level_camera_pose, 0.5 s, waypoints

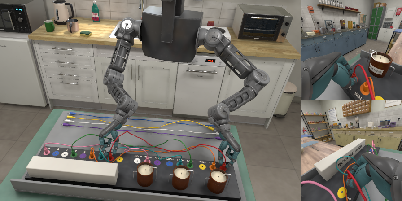R -152 816 730, 15 79 -60, -97 0 -25, 8, tips 15 31 125, 15 64 125, 6 43 74, -10 40 66. L 344 822 685, -30 84 -46, -81 3 58, 3, tips 18 -35 123, 16 -61 125, 7 -45 63, -11 -43 56. Base. Camera 899, 2 59 81, 100 -3 0
R462704432515579440403500475008t500500500i500500500m500500500r500500500 L586705421470584454419503558003t500500500i500500500m500500500r500500500 B500500500

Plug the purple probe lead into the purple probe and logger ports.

R460681438509587452407490465010t500499500i500501500m500500501 L589681426482592464427512567008t498505501i499498501m500501505r500501505
